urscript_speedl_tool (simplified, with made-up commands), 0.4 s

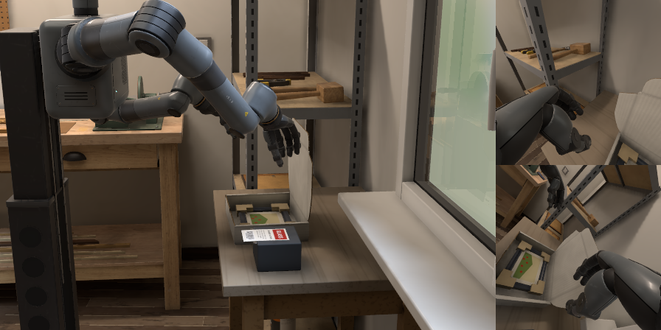R 89 443 1652, 25 96 11, 31 -19 93, 39, tips 17 18 124, 26 74 125, 6 74 125, -15 74 121. L -33 458 2000, 50 84 -20, -42 3 -91, 39, tips 17 -18 124, 26 -73 125, 6 -74 125, -15 -74 121. Base. Camera 699, 0 27 96, 100 0 0

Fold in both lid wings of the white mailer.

right: speedl(in_tool([-0.146, 0.015, -0.045, 0.08, 0.00, 1.03]), a=5)
right: rq_move(185)
right: set_thumb([0.000, 0.020, -0.005])
right: set_index([-0.004, -0.024, -0.005])
right: set_middle([0.000, -0.014, -0.002])
right: set_ring([0.001, -0.010, 0.000])
left: speedl(in_tool([0.187, -0.047, 0.021, -0.20, -0.35, 0.87]), a=5)
left: rq_move(174)
left: set_thumb([0.000, -0.013, -0.002])
left: set_index([-0.002, 0.017, -0.002])
left: set_middle([0.000, 0.013, -0.003])
left: set_ring([0.001, 0.010, 0.000])
set_base([0.000, 0.000, 0.000])
